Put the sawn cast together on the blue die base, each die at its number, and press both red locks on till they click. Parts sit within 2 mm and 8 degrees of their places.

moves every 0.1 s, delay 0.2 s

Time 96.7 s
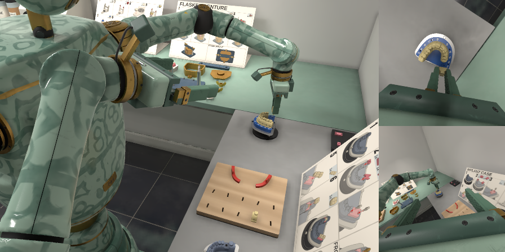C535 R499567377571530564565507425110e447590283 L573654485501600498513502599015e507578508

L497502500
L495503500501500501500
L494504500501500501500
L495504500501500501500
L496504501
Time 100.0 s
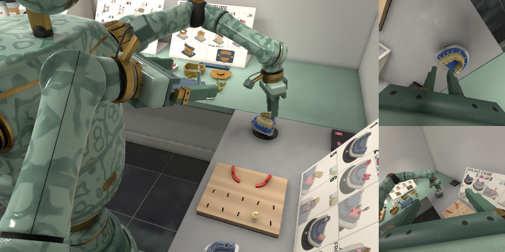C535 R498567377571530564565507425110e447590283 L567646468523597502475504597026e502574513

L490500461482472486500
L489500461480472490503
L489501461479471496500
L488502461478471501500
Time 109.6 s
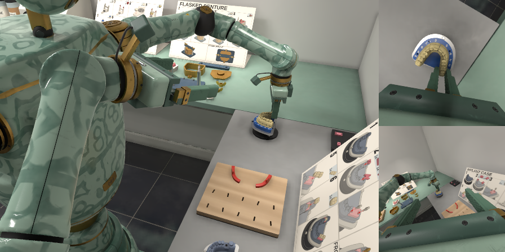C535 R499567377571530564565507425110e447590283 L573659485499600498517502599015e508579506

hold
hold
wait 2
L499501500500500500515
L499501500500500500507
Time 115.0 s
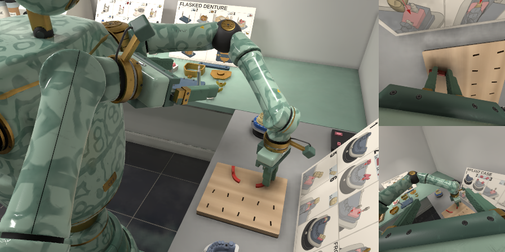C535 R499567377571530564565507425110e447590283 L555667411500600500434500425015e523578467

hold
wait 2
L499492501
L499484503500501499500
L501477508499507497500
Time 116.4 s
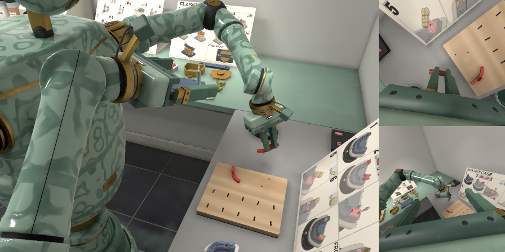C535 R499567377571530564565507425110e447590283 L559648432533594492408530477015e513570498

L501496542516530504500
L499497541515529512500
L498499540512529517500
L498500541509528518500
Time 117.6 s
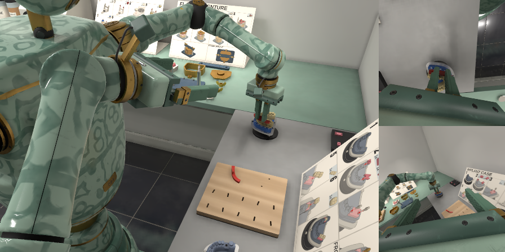C535 R499567377571530564565507425110e447590283 L558653471500600500425500566015e503576512

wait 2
L500500500
L502502501
L503504502
L503504502499500500500
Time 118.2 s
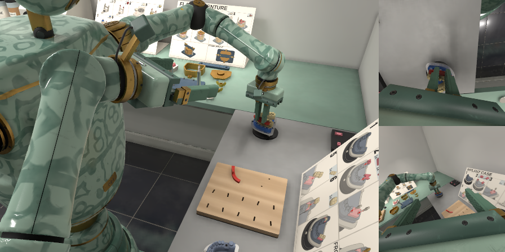C535 R498567377571530564565507425110e447590283 L558654471500600500425500566015e504576512

L502504501
L500504501
L500504500
L500503500
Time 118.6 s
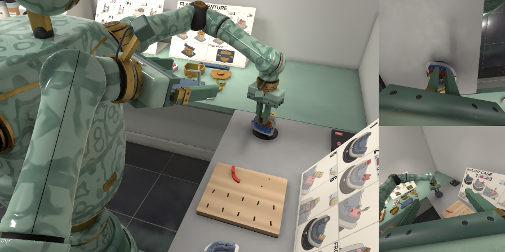C535 R499567377571530564565507425110e447590283 L559656472500600499425500566015e504577512

L500502500
L499502500
L499502500
L500504500
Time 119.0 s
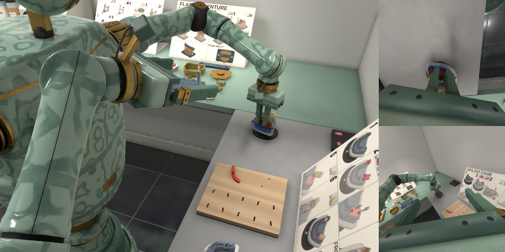C535 R498567377571530564565507425110e447590283 L559657472500600499425500566015e504577511

L500504500
L500504500
L500504500
hold
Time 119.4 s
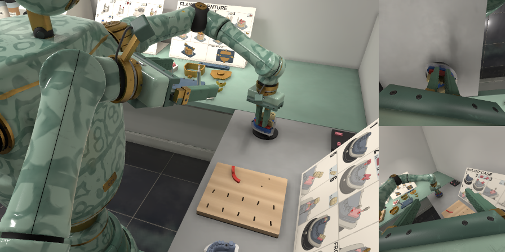C535 R498567377571530564565507425110e447590283 L559659472500600500425500566015e505578511

L500503500
L500501500e501498499
L500500500e501497499
hold
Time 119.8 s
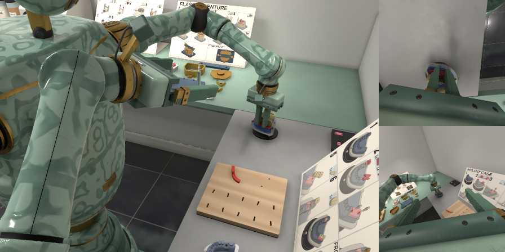C535 R498567377571530564565507425110e447590283 L559659472500600500425500566015e505577511

hold
hold
L500500500500500500514
L500500500500500500507
hold
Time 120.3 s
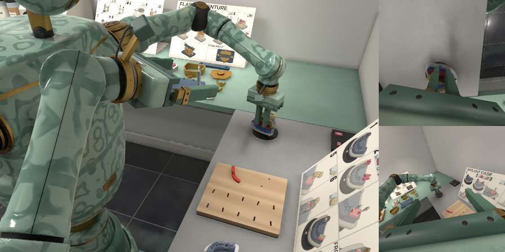C535 R498567377571530564565507425110e447590283 L559659471499600500425500566020e505577510

L500499500
L499496500
L499489499
L497482496500497499500
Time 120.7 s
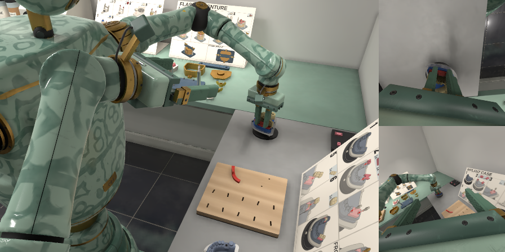C535 R499567377571530564565507425110e447590283 L559658471499600500425500566022e505577511

L493477490500490499500
L489476483499482496505
L487481476498474493500
L486487473497468490500
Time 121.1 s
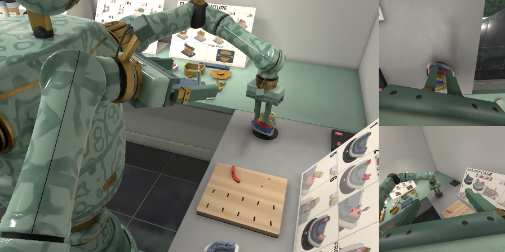C535 R499567377571530564565507425110e447590283 L557649466504600499414504551027e503574513

L486492473495466488500
L486496474493466487500
L487498475491467488500
L487499475489467491504
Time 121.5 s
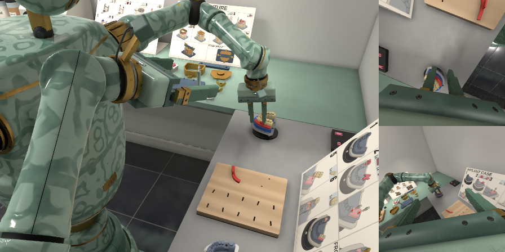C535 R498567377571530564565507425110e447590283 L551646455523597499403523505027e501572514

L487500476487467494500
L486501476486466498500
L485502476486466503500
L484504476488467507505
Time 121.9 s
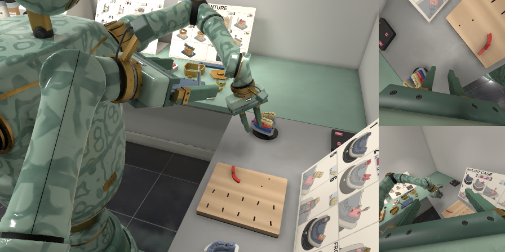C535 R498567377571530564565507425110e447590283 L546646445532595496415527455031e503572512

L483505476490467511500
L482505477492467514500
L481506477494467515500
L481508476497467515500
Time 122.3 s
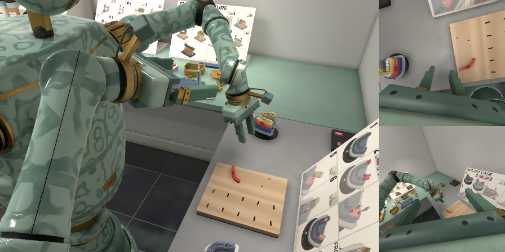C535 R499567377571530564565507425110e447590283 L539648435519598496444507418036e509571504

L480510474499466514500
L481513475500468512500
L484517478501473508500
L488519484501481504500
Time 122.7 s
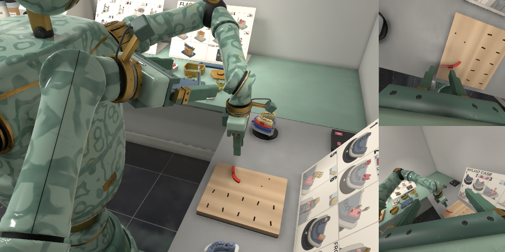C535 R499567377571530564565507425110e447590283 L532652425504600499482500402036e516569491

L493517491500491502500
L497512497
L499506499
hold
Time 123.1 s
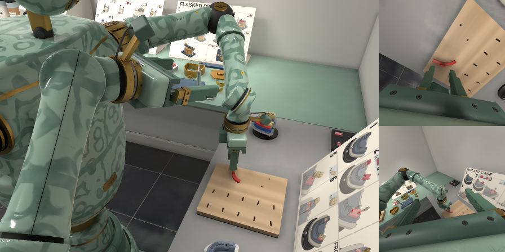C535 R499567377571530564565507425110e447590283 L529660421500600500499500400036e519571484

hold
hold
L500508500500500499494
L500516500500500499490
L499516500
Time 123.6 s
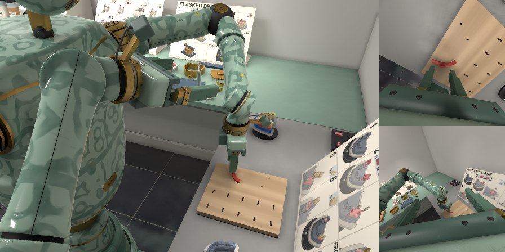C535 R498567377571530564565507425110e447590283 L529660420500600500499500400036e520572484

L500511500499500500496
L500506500
L499503500500500500500
hold
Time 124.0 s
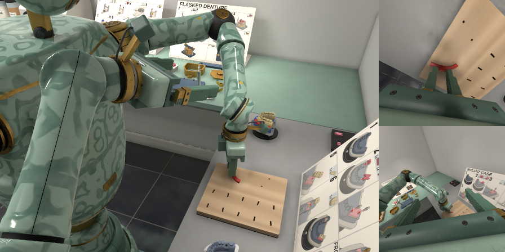C535 R499567377571530564565507425110e447590283 L529666420500600500499500400022e520576483

hold
L500499501500500500478
hold
hold
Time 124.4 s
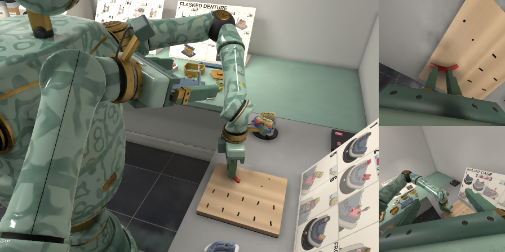C535 R499567377571530564565507425110e447590283 L529667420500600500499500400015e520576483

hold
L500492501
L501484502500501499500
L504477507499505498500
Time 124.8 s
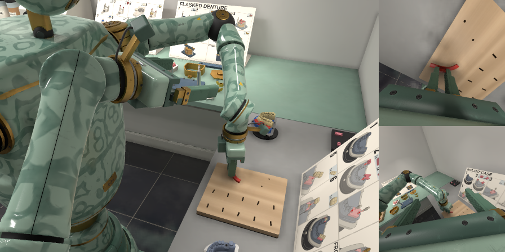C535 R499567377571530564565507425110e447590283 L529666421500600500499500400015e520575483

L508474514498511495500
L515473524498516489500e484487534
L522475532499521483500
L525480537501524478500
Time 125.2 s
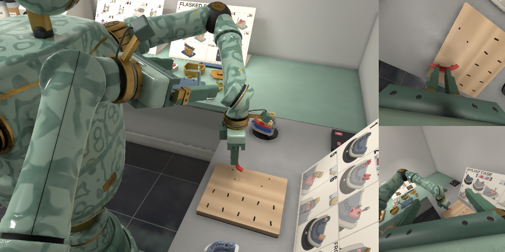C535 R499567377571530564565507425110e447590283 L534654428512599496481499402015e516570493

L527486540504525476500
L528489541508525477500e469517543
L528491543513526479500e469519537
L527492546517527486500e472512529
